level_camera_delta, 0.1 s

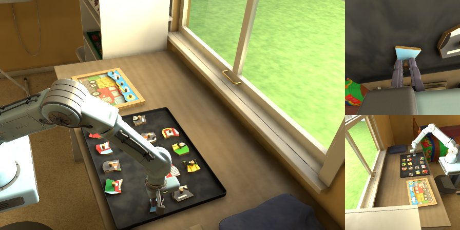R 6 899 680, 0 100 0, 92 0 39, 13. Base. Camera 1689, 4 61 79, 100 -7 0

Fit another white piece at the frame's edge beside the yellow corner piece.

R500491500500500500497 B500500500
